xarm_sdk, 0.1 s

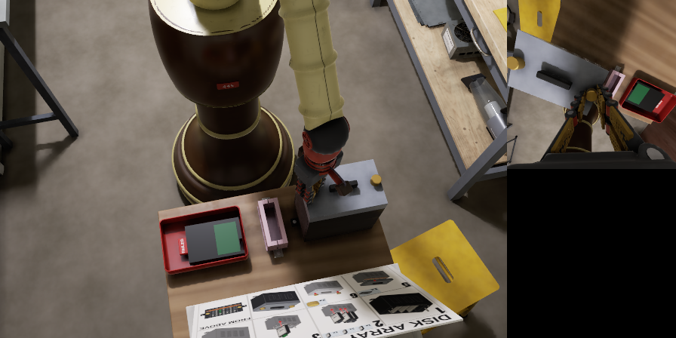R 565 157 218, -1 0 -100, 49 -87 0, 23. Base. Camera 978 -26 1260, -42 5 -90, 15 99 -2
arm.set_servo_cartesian([564.9, 157.1, 217.6, -180.0, 0.4, 29.2])
arm.set_gripper_position(149)
base.move(0.0, 0.0, 0.0)

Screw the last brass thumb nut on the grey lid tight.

arm.set_servo_cartesian([565.0, 156.3, 217.8, -180.2, 0.2, 29.2])
arm.set_gripper_position(215)
base.move(0.1, -0.1, 0.0)
